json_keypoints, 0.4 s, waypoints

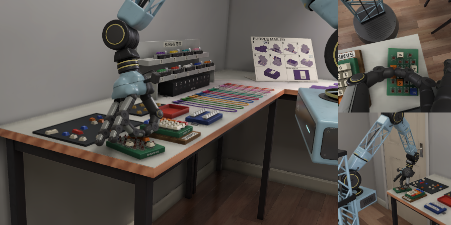R 564 -37 34, -32 20 -93, 52 86 0, 0, tips 0 -12 158, 30 123 158, 0 8 160, -30 124 158. Camera 286 900 340, 21 -95 -24, -97 -23 4
{"arm": {"points": [602.8, -60.7, 144.7, 558.7, -45.4, 33.7, 569.1, -28.3, 33.7], "thumb": [0.0, -12.2, 157.9], "index": [30.3, 122.9, 158.2], "middle": [0.0, 7.7, 160.5], "ring": [-30.3, 123.6, 158.1]}}

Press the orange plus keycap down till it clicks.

{"arm": {"points": [603.0, -60.1, 132.8, 558.8, -45.2, 21.8, 569.1, -28.1, 21.8], "thumb": [0.0, -9.0, 156.0], "index": [30.3, 114.3, 165.7], "middle": [0.0, 1.3, 156.8], "ring": [-30.3, 114.7, 165.4]}}
